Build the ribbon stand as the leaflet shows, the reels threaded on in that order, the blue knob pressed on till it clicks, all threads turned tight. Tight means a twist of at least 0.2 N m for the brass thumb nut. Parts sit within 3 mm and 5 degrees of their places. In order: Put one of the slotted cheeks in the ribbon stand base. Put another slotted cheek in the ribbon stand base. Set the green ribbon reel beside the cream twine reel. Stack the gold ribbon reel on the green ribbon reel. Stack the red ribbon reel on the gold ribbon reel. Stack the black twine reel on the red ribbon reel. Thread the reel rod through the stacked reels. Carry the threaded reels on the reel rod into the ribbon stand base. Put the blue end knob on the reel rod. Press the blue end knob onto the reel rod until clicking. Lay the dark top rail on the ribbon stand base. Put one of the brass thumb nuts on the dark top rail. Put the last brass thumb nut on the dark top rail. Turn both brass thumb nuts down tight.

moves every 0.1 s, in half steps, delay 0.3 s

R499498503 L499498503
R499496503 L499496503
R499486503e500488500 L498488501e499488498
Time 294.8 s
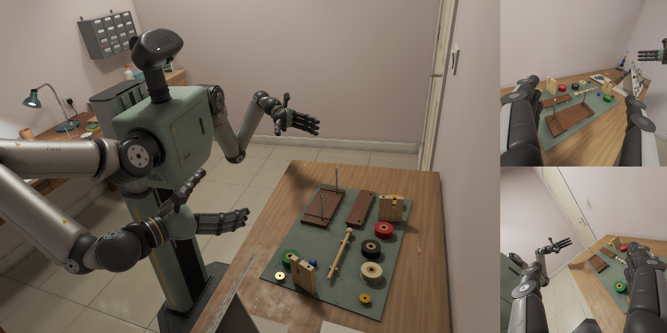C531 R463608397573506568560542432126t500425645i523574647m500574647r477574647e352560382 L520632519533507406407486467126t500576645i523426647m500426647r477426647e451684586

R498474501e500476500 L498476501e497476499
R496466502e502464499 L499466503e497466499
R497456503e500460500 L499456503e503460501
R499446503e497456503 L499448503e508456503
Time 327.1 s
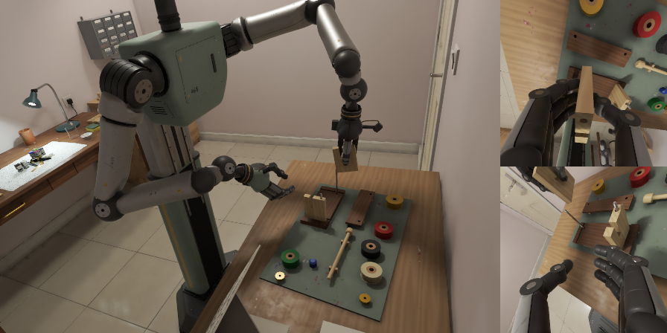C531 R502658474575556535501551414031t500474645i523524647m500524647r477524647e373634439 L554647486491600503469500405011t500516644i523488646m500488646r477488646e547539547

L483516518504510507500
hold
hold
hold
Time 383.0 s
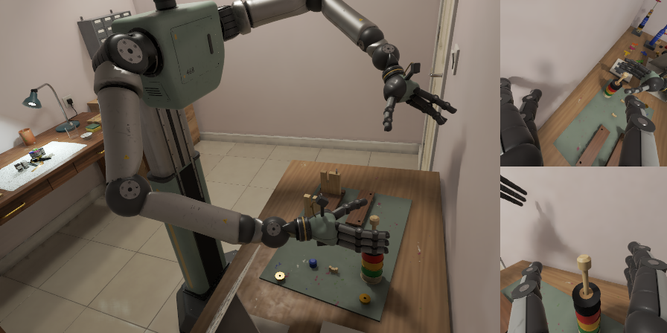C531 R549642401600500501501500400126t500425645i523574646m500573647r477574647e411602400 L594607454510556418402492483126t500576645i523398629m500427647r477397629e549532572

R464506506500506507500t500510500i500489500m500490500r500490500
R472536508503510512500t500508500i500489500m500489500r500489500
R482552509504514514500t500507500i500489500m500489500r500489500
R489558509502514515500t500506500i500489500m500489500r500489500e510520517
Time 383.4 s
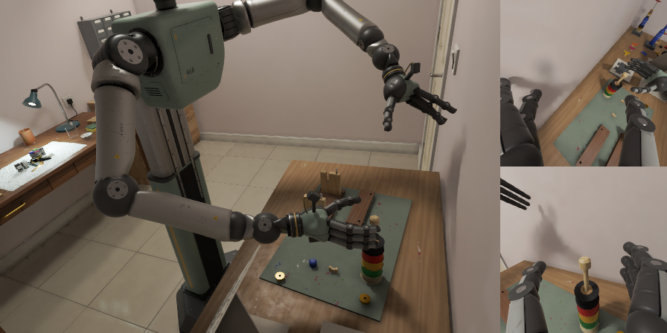C531 R543638401600501500500499400115t500432645i523566647m500565647r477566647e404599397 L594607454510556418402492483126t500576645i523398629m500427647r477397629e549532572

R492562510502514515500t500506499i500489500m500489500r500489500e516520519
R491562508502514515500t500507499i500489500m500489500r500489500
R490562511502514515500t500508499i500495500m500496500r500496500
R491558508502514515500t500509500i500495500m500496500r500496500
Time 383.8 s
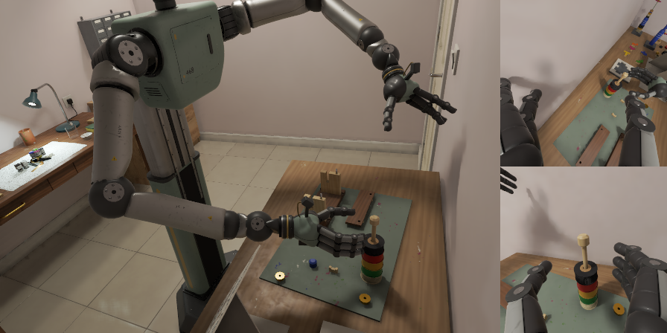C531 R538649402599511491491501400093t500441646i523552647m500552647r477553647e402602399 L594607454510556418402492483126t500576645i523398629m500427647r477397629e549532572

R492560507504512514500t500510500m500497500r500497500
R498556504503512512500t500500501i500498500m500499500r500499500
R508544502501508509500t500504500i500496500m500496500r500496500e531516521
R518532499501506506500t500501500i500499500m500499500r500499500e534512514
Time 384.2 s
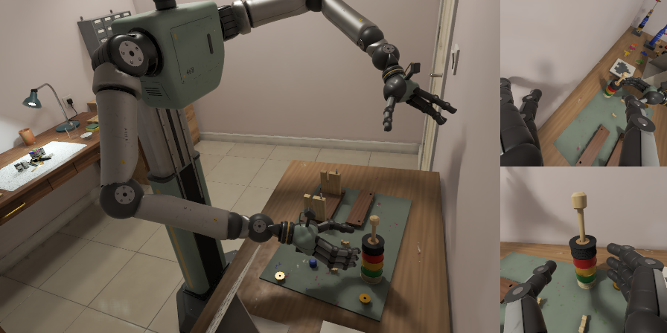C531 R537663403596522481481501402077t500449645i523543647m500544647r477544647e404607404 L594607454510556418402492483126t500576645i523398629m500427647r477397629e549532572

R519520496t500505500
R514512496t500504500i500501500
Rt500502500i500499500m500499500r500499500
R501498502t500506499i500497499m500496499r500496499
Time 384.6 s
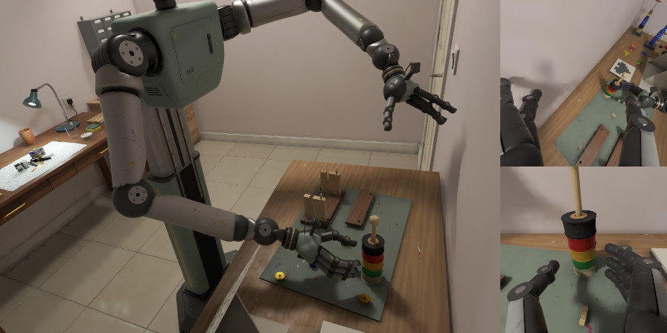C531 R539674403592529476474501403070t500453645i523540647m500541647r477541647e409611409 L594607454510556418402492483126t500576645i523398629m500427647r477397629e549532572

Rt500502500i500501500m500501500r500500499
Rm500501500r500501500
R502500499
R517508497
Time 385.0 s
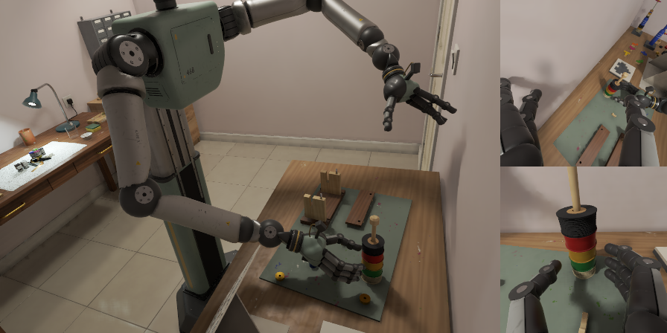C531 R541676403592530475474501403066t500456645i523539646m500540647r477540647e411612410 L594607454510556418402492483126t500576645i523398629m500427647r477397629e549532572

R531518493500498500500
R534520491
R530518491
R519510496
